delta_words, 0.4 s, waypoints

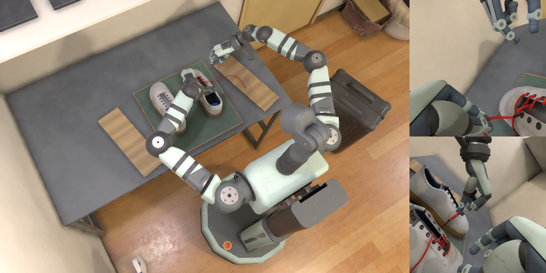R 130 1330 838, -28 95 -13, -92 -30 -26, 9, tips 13 24 105, 13 53 105, 5 37 63, -8 34 56. L 22 1352 758, 1 98 21, 30 20 -93, 0, tips 12 -35 106, 14 -43 105, 5 -37 56, -8 -35 49. Base. Camera 2260, 6 94 35, 100 -6 0

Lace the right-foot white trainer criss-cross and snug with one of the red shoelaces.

R down 1 close 1t500500500i500499500m500500500r500500500 L left 2 away 4 cw 6 open 1t501491497i501509497m500500500r500501501 B500500500
